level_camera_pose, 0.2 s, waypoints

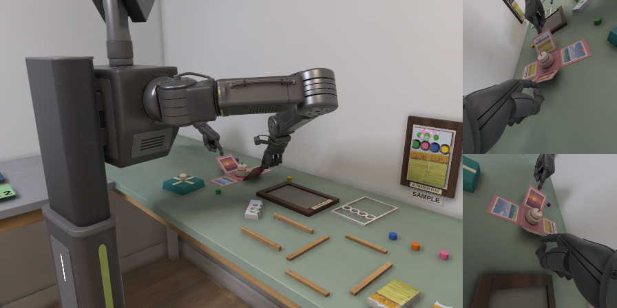R 126 424 1188, 2 99 -10, -16 10 98, 0, tips 27 66 79, 27 100 99, 4 34 54, -8 32 50, -18 31 46. L -96 424 1446, -10 99 4, -95 -11 30, 0, tips 28 -66 79, 27 -99 99, 4 -34 54, -8 -31 50, -19 -32 46. Base. Camera 480, -1 28 96, 100 2 0
R531606547502599490484510598000t500500500i500500500m500500500r500500500l500500500 L476606612490599504405489530000t500500500i500500500m500500500r500500500l500500500 B500500500

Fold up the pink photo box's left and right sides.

R533610545m500500501 L474610613490599504405489530000i499498499
